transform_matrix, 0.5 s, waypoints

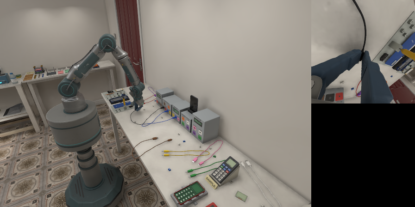R 485 -58 35, 2 41 -91, -25 89 39, 7. Base. Camera 17 -1307 776, 41 78 -47, 87 -49 -5
matrix: -0.968 -0.251 0.021 0.485 -0.221 0.886 0.408 -0.058 -0.121 0.390 -0.913 0.035; gripper: 0.007
base: 0.000 0.000 0.000

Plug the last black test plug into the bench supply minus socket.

matrix: -0.976 -0.212 0.055 0.428 -0.180 0.920 0.347 -0.169 -0.124 0.329 -0.936 0.167
